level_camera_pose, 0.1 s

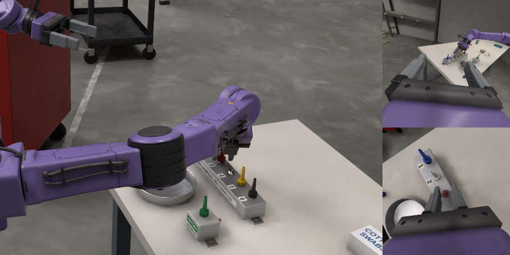R 137 757 1311, -4 85 52, 100 0 9, 28. L -228 578 1538, 95 10 -29, -29 0 -96, 94. Camera 819, 4 47 88, 100 -8 0
R534689578496585552600500509028 L443644635595510471471500404094

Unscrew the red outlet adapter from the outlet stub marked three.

R534689578520585549593499463034
